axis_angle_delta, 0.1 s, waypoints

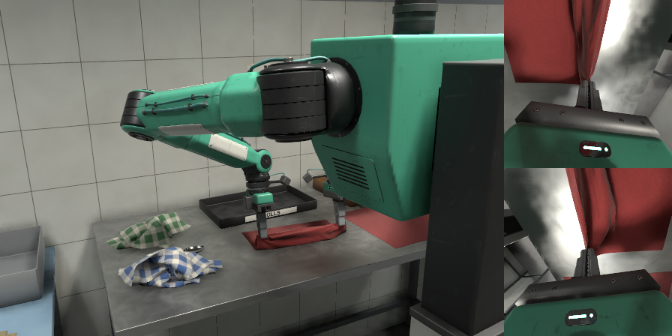R 422 -166 55, -21 4 -98, 96 -20 -22, 2. L 474 78 53, -21 4 -98, -96 20 21, 2. Base. Camera -508 642 567, 85 -46 -27, -48 -87 -3

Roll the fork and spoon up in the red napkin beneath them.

right position: 1.1 -0.1 0.2; rotation: 0.08 1.00 0.00 2.3; gripper: 0.4
left position: 1.2 -0.2 0.2; rotation: 0.29 0.96 0.00 2.1; gripper: 0.4
